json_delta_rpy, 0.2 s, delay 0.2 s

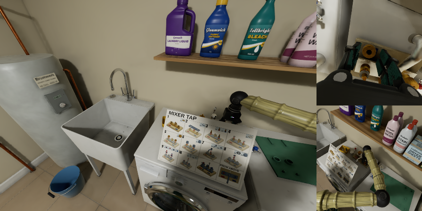R 627 -523 928, 0 0 -100, 45 89 0, 53. Base. Camera 138 -10 1477, 83 -9 -56, -11 -99 0

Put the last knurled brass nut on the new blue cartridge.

{"arm": {"position": {"x": -0.3, "y": 0.3, "z": -8.7}}}
